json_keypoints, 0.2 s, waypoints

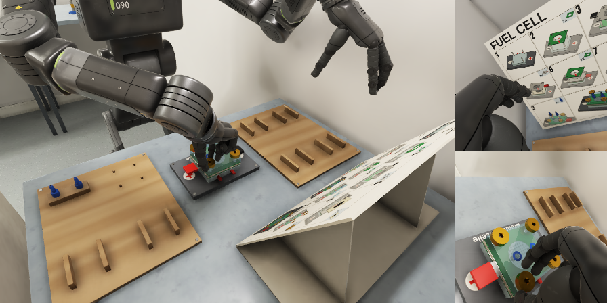R 518 -33 62, 0 0 -100, -53 85 0, 27, tips 15 25 124, 24 68 126, 6 68 125, -10 40 66, -21 39 60. L 618 225 235, 0 -1 -100, -94 -33 0, 96, tips 15 12 123, 21 -106 124, 4 -106 125, -13 -107 122, -28 -105 102. Base. Camera 889 -249 446, -63 45 -64, 56 83 3
{"right": {"points": [518.1, -33.3, 181.8, 530.3, -53.0, 61.7, 505.3, -12.8, 61.9], "thumb": [15.2, 25.4, 124.3], "index": [23.9, 68.0, 125.7], "middle": [5.9, 67.7, 125.3], "ring": [-9.7, 39.9, 65.9], "little": [-21.3, 39.3, 59.8]}, "left": {"points": [618.7, 225.6, 354.5, 563.8, 205.6, 234.7, 673.1, 244.4, 234.3], "thumb": [15.1, 12.0, 123.1], "index": [21.4, -106.0, 124.1], "middle": [3.9, -106.1, 124.9], "ring": [-13.1, -107.1, 121.6], "little": [-28.0, -104.5, 102.1]}, "base": [0.0, 0.0, 0.000]}

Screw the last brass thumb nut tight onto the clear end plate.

{"right": {"points": [518.6, -33.5, 181.6, 527.1, -49.5, 61.5, 509.1, -16.8, 61.6], "thumb": [15.2, 30.3, 124.3], "index": [23.9, 62.4, 125.7], "middle": [5.9, 62.9, 125.3], "ring": [-9.7, 39.9, 66.0], "little": [-21.1, 39.3, 59.8]}, "left": {"points": [618.7, 225.7, 354.6, 563.9, 205.7, 234.8, 673.2, 244.5, 234.4], "thumb": [15.2, 11.7, 123.2], "index": [21.3, -106.0, 124.3], "ring": [-13.0, -106.2, 121.5], "little": [-28.2, -104.9, 102.1]}, "base": [0.1, 0.1, 0.000]}
